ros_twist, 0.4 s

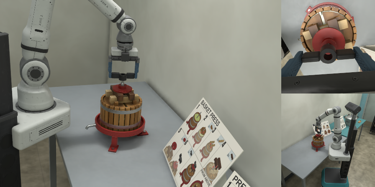R 351 -229 1060, 0 0 -100, 67 -74 0, 102. Base. Camera -878 -1115 1629, 77 50 -39, 57 -82 8

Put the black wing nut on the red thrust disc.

twist: {linear: {x: -0.002, y: -0.001, z: -0.010}, angular: {x: 0.00, y: 0.00, z: 0.00}}
gripper: {position: 0.092}
cmd_vel: {linear: {x: 0.000, y: 0.000}, angular: {z: 0.000}}
